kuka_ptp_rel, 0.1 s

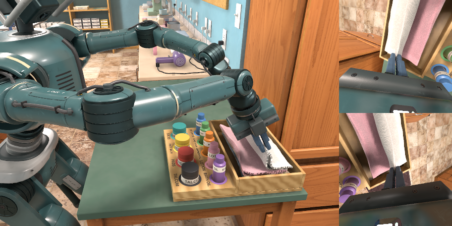R joints 97 34 -99 72 -97 63 -53, 663 -207 119, 46 8 -88, 88 5 46, 5. L joints 98 6 -103 60 -99 65 -28, 653 2 118, 47 -6 -88, -88 -7 -46, 5. Torso joints 373. Base. Camera 402 -798 522, 2 89 -45, 100 -4 -2

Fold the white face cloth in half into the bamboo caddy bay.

R: PTP_REL {A1 -0.26, A2 0.62, A3 -0.18, A4 1.12, A5 -0.12, A6 0.05, A7 0.53}
R: GRIP(4.9)
L: PTP_REL {A1 -0.20, A2 0.29, A3 -0.20, A4 1.09, A5 -0.04, A6 0.20, A7 0.74}
L: GRIP(5.2)
